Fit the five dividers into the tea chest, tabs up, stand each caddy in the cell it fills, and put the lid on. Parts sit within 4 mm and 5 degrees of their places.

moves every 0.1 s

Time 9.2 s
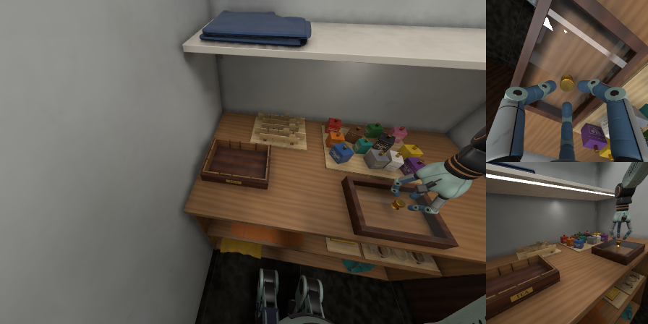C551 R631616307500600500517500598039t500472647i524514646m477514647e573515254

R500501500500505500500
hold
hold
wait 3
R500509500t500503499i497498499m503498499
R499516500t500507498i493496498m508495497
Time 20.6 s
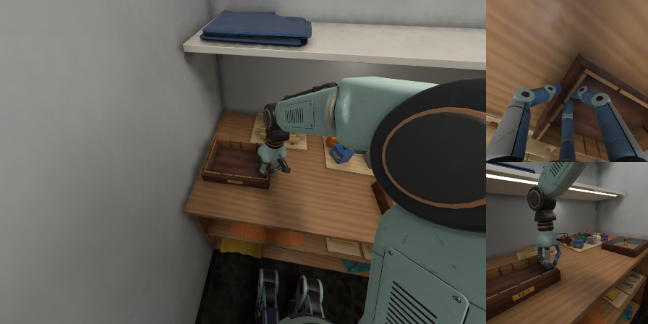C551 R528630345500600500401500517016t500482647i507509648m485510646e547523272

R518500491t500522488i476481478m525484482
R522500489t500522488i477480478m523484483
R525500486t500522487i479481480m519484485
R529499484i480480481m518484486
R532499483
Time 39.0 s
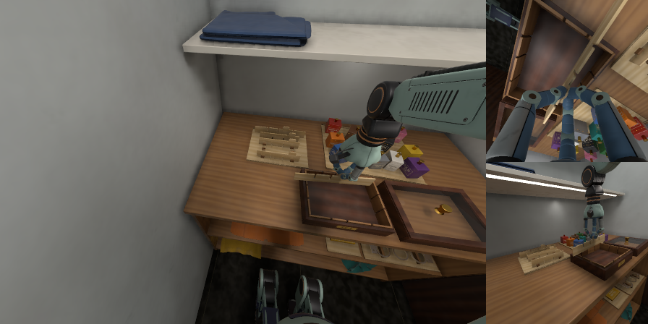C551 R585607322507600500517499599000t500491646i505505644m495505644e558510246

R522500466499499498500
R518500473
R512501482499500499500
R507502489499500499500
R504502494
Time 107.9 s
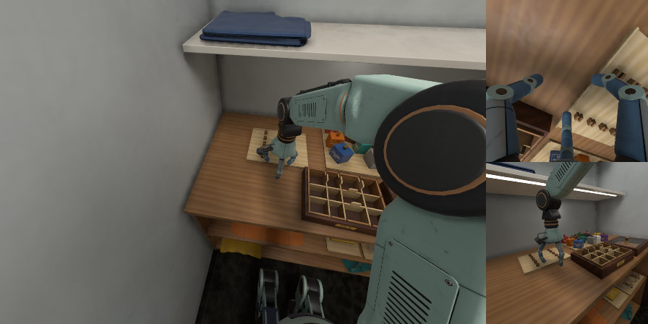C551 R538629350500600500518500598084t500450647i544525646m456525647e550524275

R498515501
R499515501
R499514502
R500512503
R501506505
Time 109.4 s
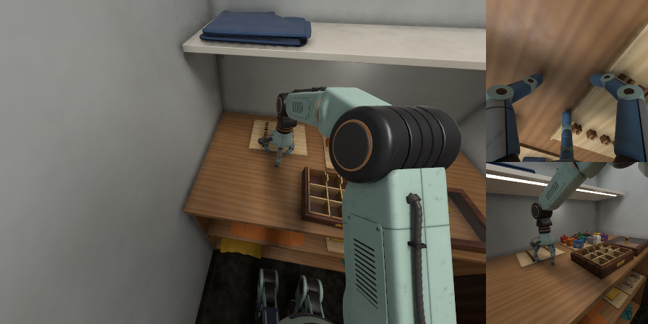C551 R542637371500600500518501598083t500450647i543525647m457525647e549539290

R505501521i500502500
R503500516
R502500512m499503500
R501500508
R501500505
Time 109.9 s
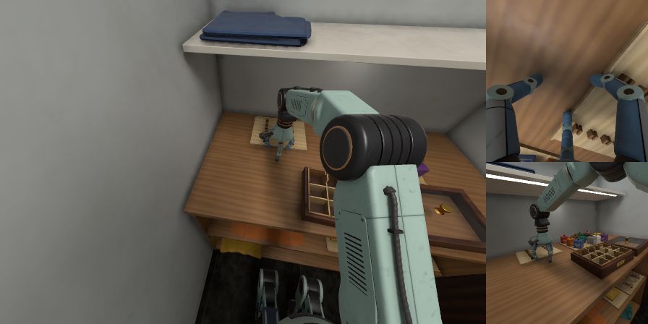C551 R543637378500600500518500598083t500450647i542525647m457525647e550546295

Ri501502499
R500500500
R499500495i501501500
R499500492i501499500m499500500
R499500494i500499500m500498500
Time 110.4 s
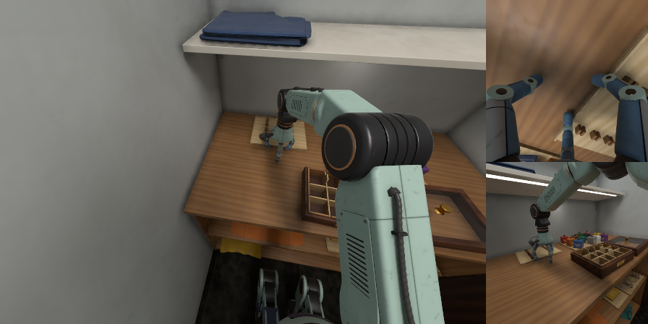C551 R543637376500600500518500598086t500450647i544526646m457527647e550545295

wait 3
Rm500499500
hold
hold
R500490500502500500500t500512500i490494500m510494500
R500478500504500499500
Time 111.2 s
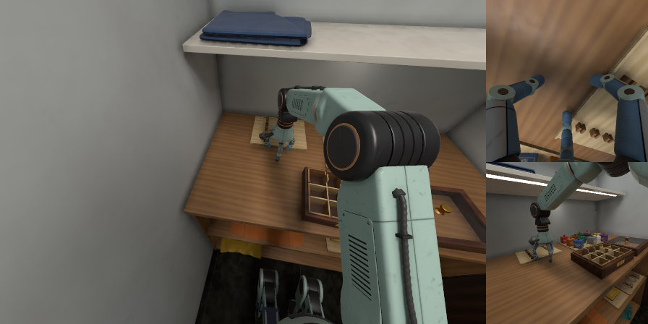C551 R543634376500600502518498598074t500456647i539523646m461523647e550543293

R500466499505500499500t500512500i490494500m510494500
R502461497506500499500t500512500i490494500m511494500
R513461490505500499500t500512500i490494500m511494500
R525467481503500499500t500513500i490494500m511494500
R535478473500500500500t500506500i490494500m509495500
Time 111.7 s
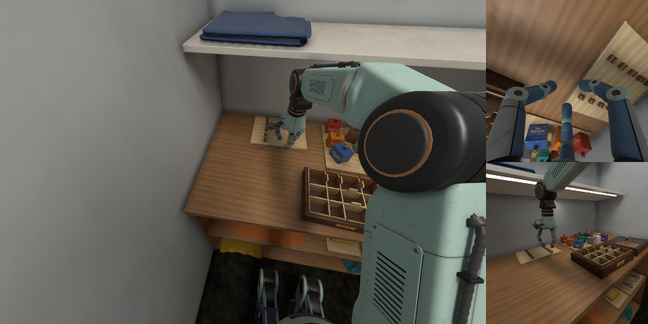C551 R548617372502599510518490598042t500473647i526515647m475515647e552530282

R541488468496500501500t500505500i496497500m505497500
R544493468494500501500i496497500m504498500
R545494468493500500500t500506498i495497498m506497497
R542495468494500500500t500501500i499500500m501499500
R540495470496500500500i499500500
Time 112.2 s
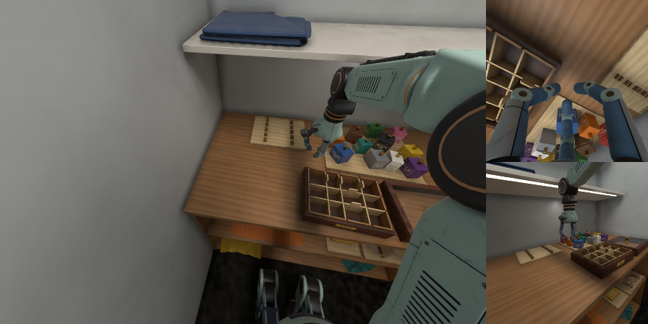C551 R573612352500600501518499598026t500479646i519511646m482510646e560522271

R534495474
R527496479
R519498485
R513499491
R507499496
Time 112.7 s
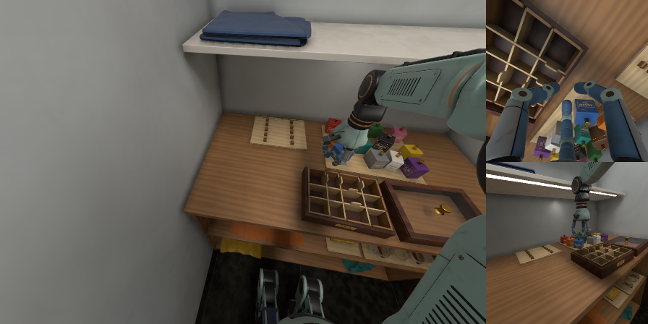C551 R585610343500600500518500598028t500478647i519511646m481511647e563518264

hold
hold
R499500500
hold
hold
Re500504499
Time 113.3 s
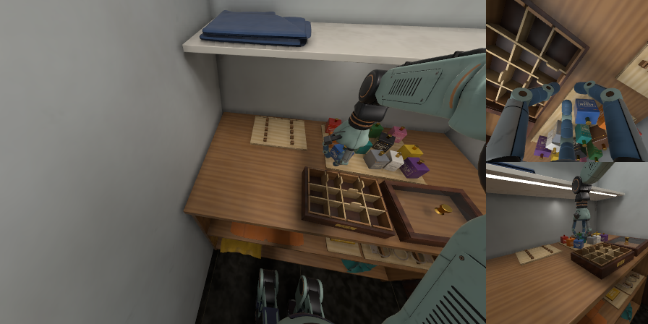C551 R585610343500600500518500598028t500478647i519511646m481511647e563518264

hold
hold
hold
hold
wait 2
B500498500
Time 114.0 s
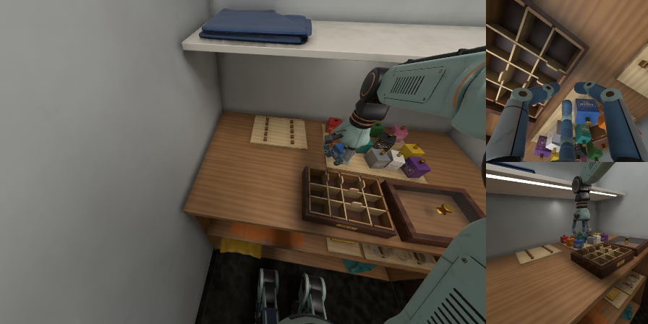C551 R585609343500600500518500598028t500478647i519511646m481511647e562518263

B500494500
B500489500
B500484500
B500479500
B499475500
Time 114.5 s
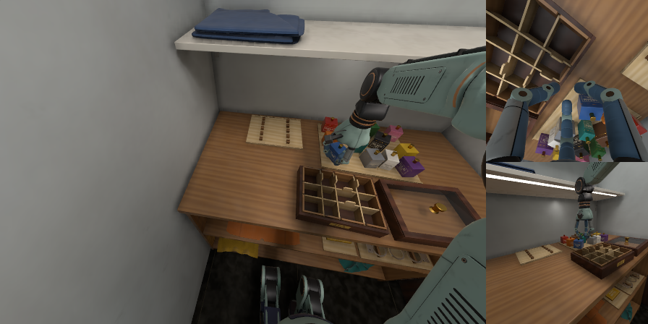C551 R585609343500600500518500598028t500478647i519511646m481511647e563518263

B499471500
B500468500
R501500500 B500466500
B499465500
B499463500
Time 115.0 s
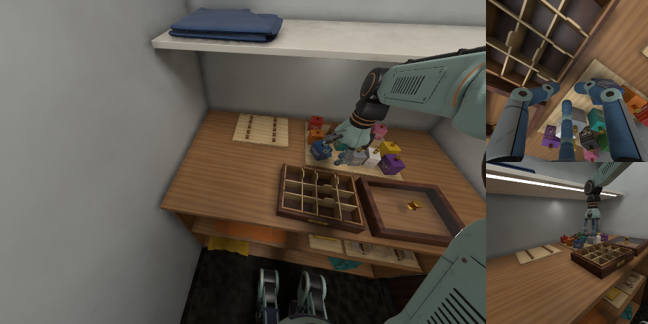C551 R585609343500600500518500598028t500478647i519511646m481511647e563518263

B500463500
B500464500
B499465500
B499467500
B500470500
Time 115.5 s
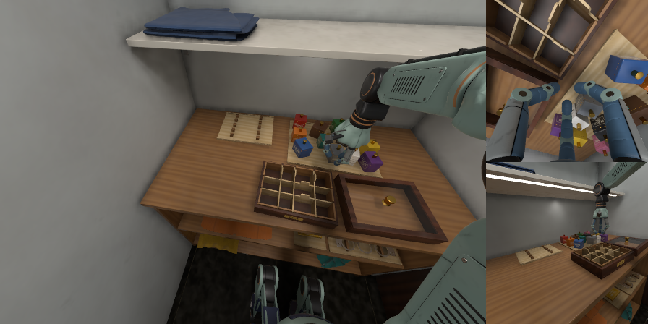C551 R585609343500600500518500598028t500478647i519511646m481511647e563518263

B500474500
B500477500
B500482500
B500487500
B499492500
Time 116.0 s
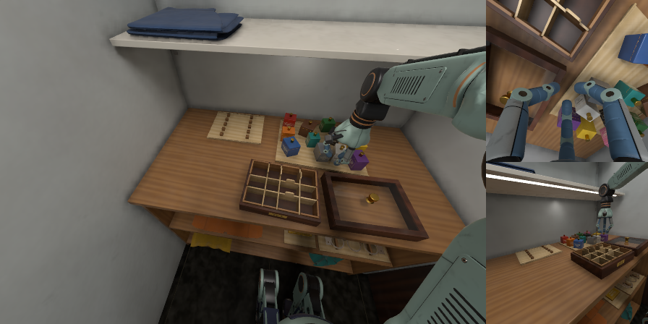C551 R585609343500600500518500598028t500478647i519511646m481511647e562518263

hold
hold
hold
hold
hold
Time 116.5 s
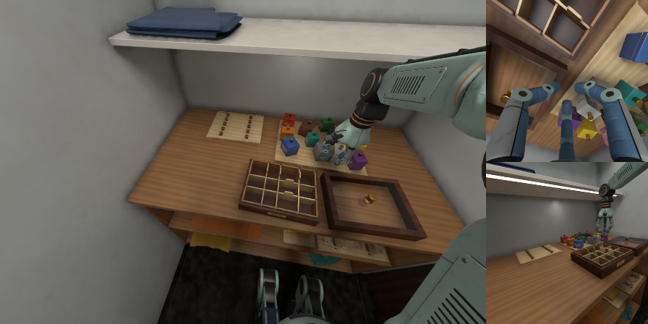C551 R585609343500600500518500598028t500478647i519511646m481511647e562518263

R502502507501504500500t500497500i503501501m498502500
R503504515502508500500
R504506522503511500500i502501500
R505507527503514500500
R507508531504516500500
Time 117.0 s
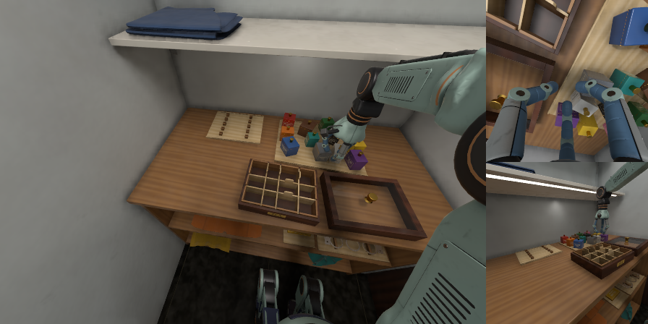C551 R587611352501600504534496594033t500475647i521512647m479513647e564522270

R507508532504516500500
R506507529504515501500
R505506524504512501500
R504504517503509500500
R502503511502506500500
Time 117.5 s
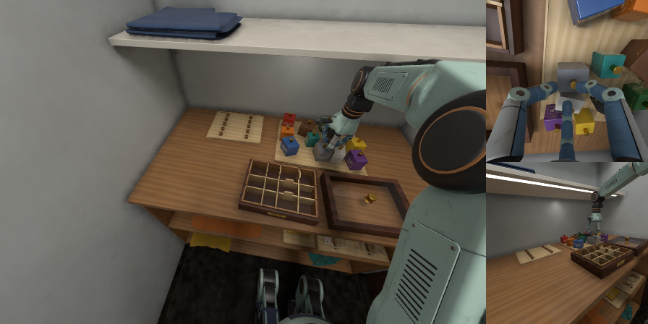C551 R590615366501600509556492582033t500475647i521512646m479513647e567529279

R501502506
R501501502501501500500
hold
hold
hold
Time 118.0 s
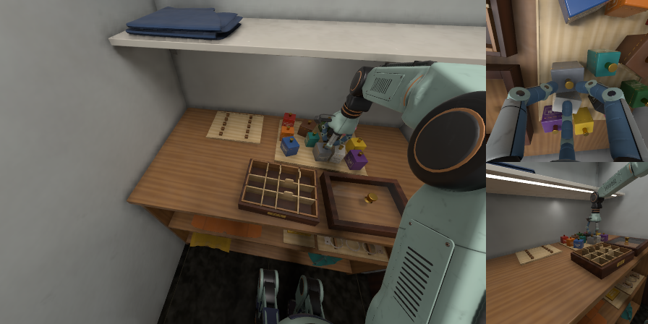C551 R591615368502599510558490581033t500475647i521512646m479513647e567530280

R498503503498500500500t500506500i496498500m505497500
R497506505496500501500
R497509506495500501500t500506500i496498500m505497500
R498511504494500501500t500506500i496498500m505497500
R499509502495499501500t500505500i496498500m505497500
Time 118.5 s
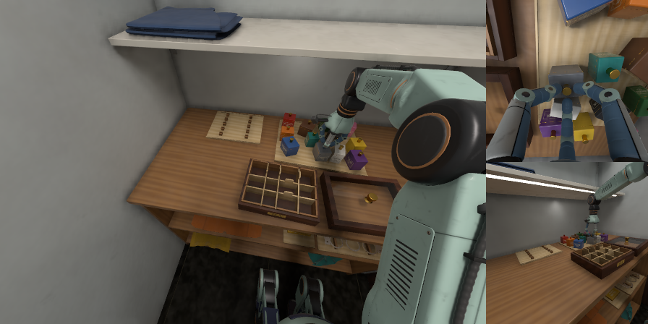C551 R589619369500600503558497581021t500483647i517510647m484509647e568535285

R500506501497499500500t500506500i496498500m505497500
R500503500498500500500t500501500i496497500m505497500
Ri496497500m505496499
Rt500501499i499499500m502498499
R500499498t500507497i495497497m506496496
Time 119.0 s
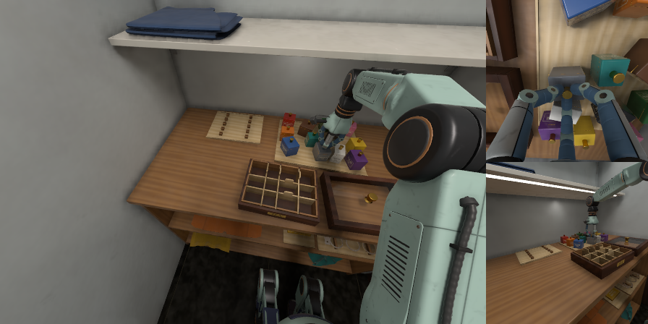C551 R589620369500600500558500582012t500485647i513507647m489506647e568538287

R499495492t500511495i490495493m511494493
R498490485t500512494i486492491m514493491
R496485473t500511495
R495482463i487493493
R492477456m512493493
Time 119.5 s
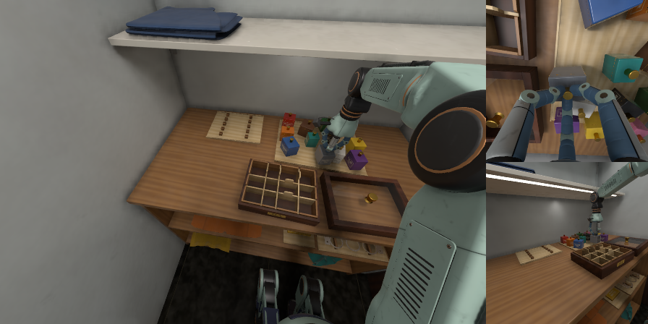C551 R588615358500600500558500582008t500489646i512507646m491506646e566528277

R490473454
R484471455
R476472458499502500500
R464481472499504500500
R455491487499506500500
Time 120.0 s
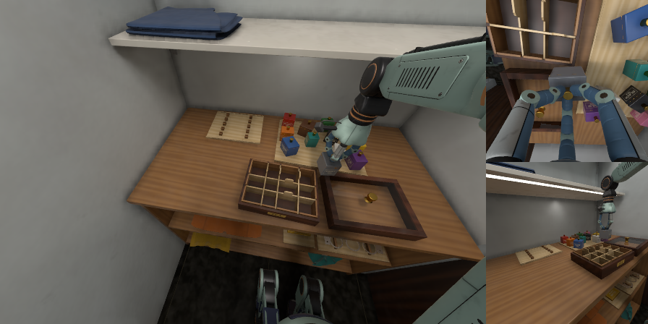C551 R576601337500600501560499580008t500489646i512507646m491506646e559513255

R458502498499506501500
R467508501499505501500
R481512501
R492512501
R499508500
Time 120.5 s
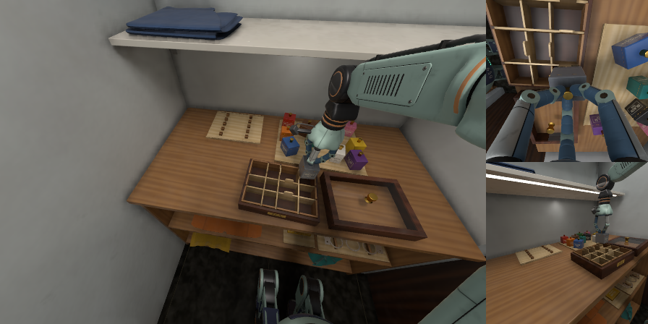C551 R561605337500600500566500575008t500489646i512507646m491506646e556513255

R500504500
hold
hold
hold
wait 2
R501499499500501500500
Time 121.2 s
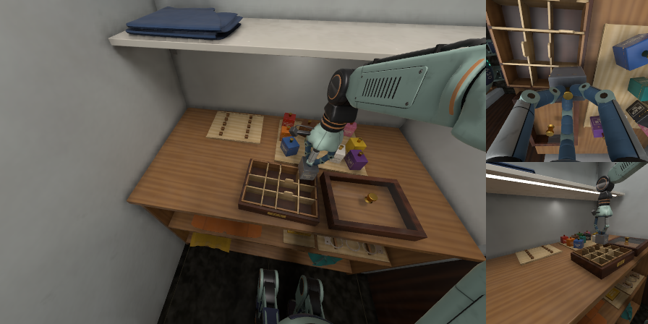C551 R561606337500600500566500575008t500489646i512507646m491506646e556513255

R502499498500503500500
R503500496500504500500
R503500496499505500500
R503500496499505500500m512494493
R503500496499505500500
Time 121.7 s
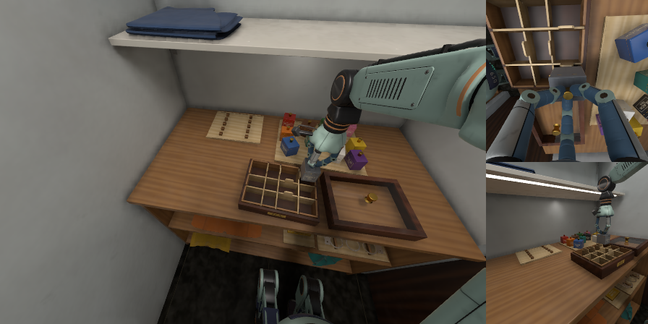C551 R563606335500600499571501570008t500489646i512507646m491506646e557513254

R502501496
R501503498
R499504500500501500500
R499504501
R499504500
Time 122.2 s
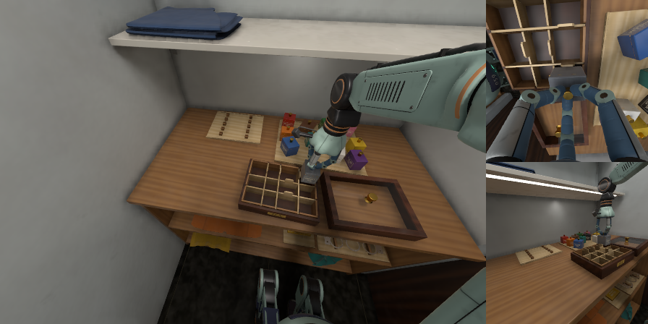C551 R563608334500600498573501568008t500489646i512507646m491506646e557513254

R500504500
R500504501
R500504501
R500505501
R500505501
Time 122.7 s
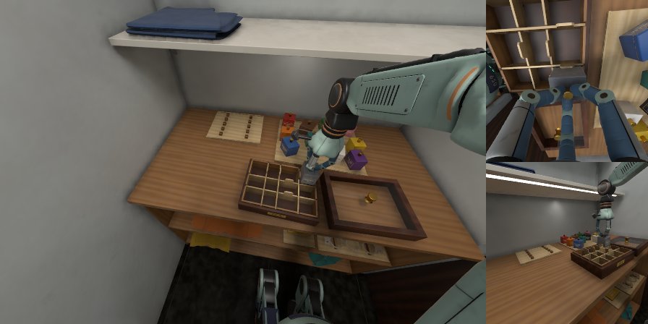C551 R563611335500600498573501568008t500489646i512507646m491506646e557513256

R501505500
R500505500
R500505500
R500506500
R500505500
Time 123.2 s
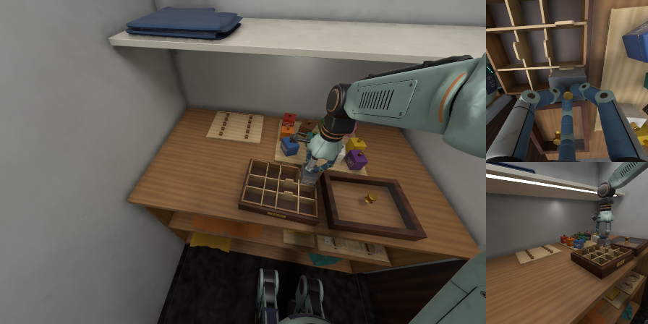C551 R563613335500600498573502568008t500489646i512507646m491506646e557514257

R500505500i487494493m512495494
R500505500
R500505500
R500505500
R500505500
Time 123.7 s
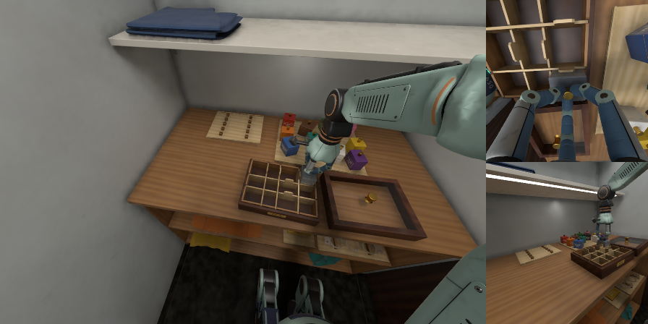C551 R563617335500600498573502568008t500489646i512507646m491506646e557514258

R500505500
R500505500
R500506500
R500506500
R500505500
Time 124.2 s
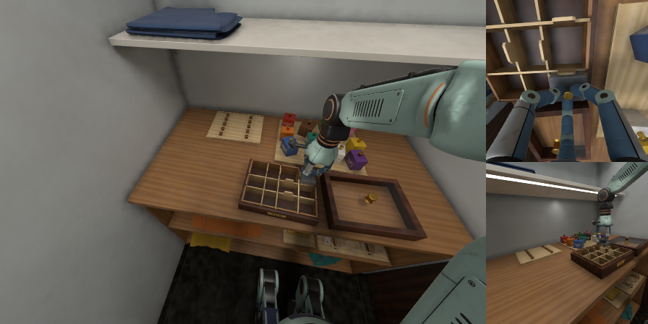C551 R563620335500600498573502568008t500489646i512507646m491506646e557515259

R500505500
R500504500
R500500500
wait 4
Rt501510495m512496494
Rt501510495
Rt500505498i494497497m506498498
Rt500499500i501500500m499500500
Rt500497500i502501500m498501500
R500500500t500496500i503502500m496502500
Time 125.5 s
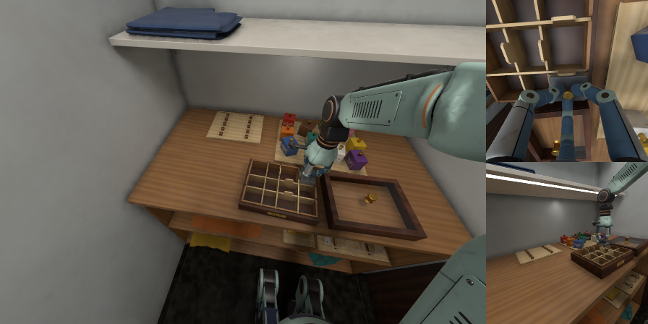C551 R563620335500600498573501568012t500487646i514508646m490507646e557515259

Rt500488500i510506500m489506500
Rt500487500i512507500m487507500
Rt500491500i509505500m491504500
Rt500497500i503502500m496501500
R500494501
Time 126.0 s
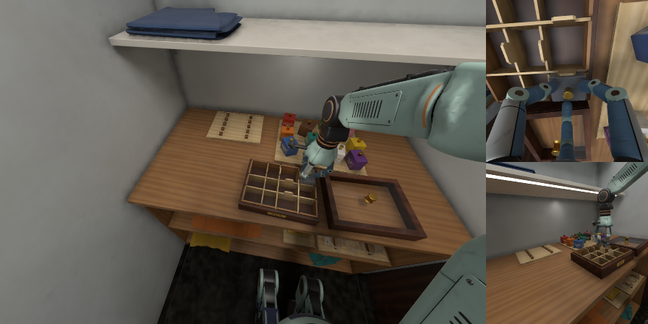C551 R563620335500600498573501568036t500475646i524514646m478513646e557515259

R499485504500499500500
R497483515502496500500i498498500
R495489529504493499500
R494496543506490499500
R493499551507488499500
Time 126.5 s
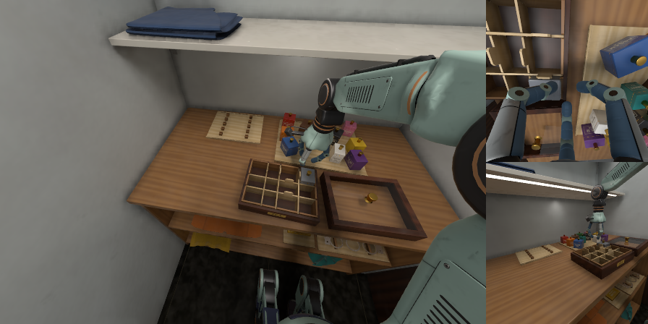C551 R561614349501600505565496576035t500475647i522513646m478512646e557518264

R492500552508488498500
R491500550508489498500i499500501
R492500545507490498500
R494501539506491498500
R496500529505493499500
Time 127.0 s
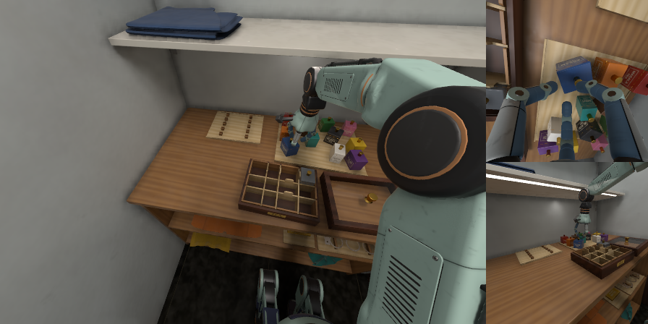C551 R558615374502599516549485586034t500475647i521513647m478512646e555528279

R497500520504495499500
R499500511503497499500
R499500505
hold
hold
hold
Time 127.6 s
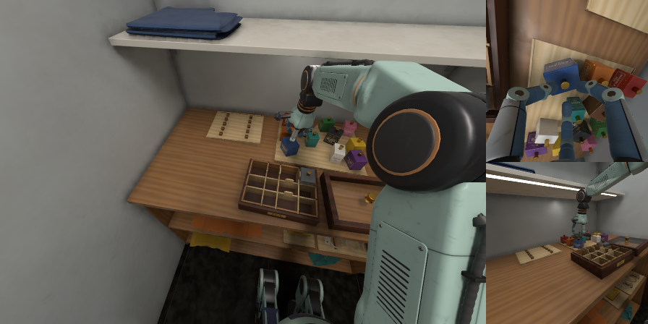C551 R557614378503598519545482587034t500475647i521513647m478512646e555530282

R499501500t500505500i495497500m504498500
R498502500499500500500
R497504501497500501500t500505500
R498506502495500501500t500505500i495497499m504498500
R499509501493500501500t500505500i495497499m504498500
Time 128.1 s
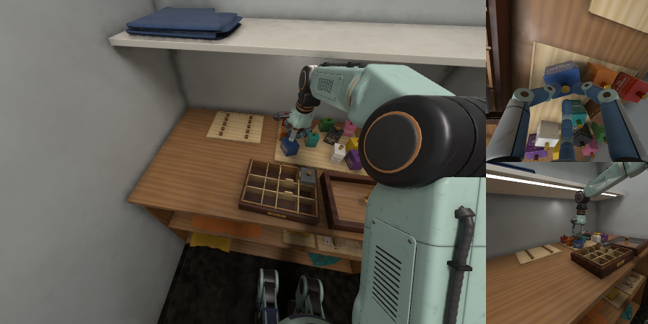C551 R556617378502599514546487588021t500482647i515509647m483510646e555533284

R499511501492500501500t500505500i496497500
R500510501494500501500t500505500i496498500m504498500
R500507501496500501500t500505500i496498500m504498500
R500503500t500499500i499500500m504498500
R500502500499500500500t500502499i497498499m502499499
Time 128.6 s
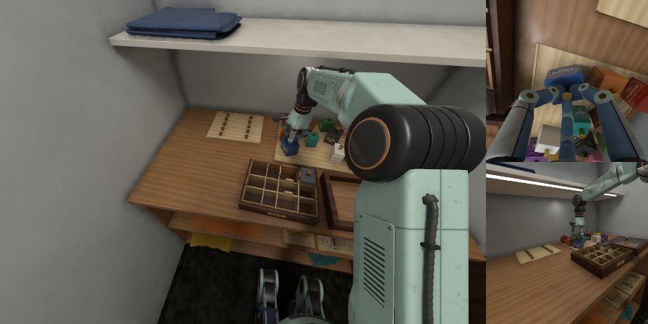C551 R556620378500600506546495589013t500486647i512507647m487508647e555539290

Rt500506497i492495495m507496496
R500500499t500508496i490494494m509495494
R499495494
R498490487501500500500
R497485477502500500500
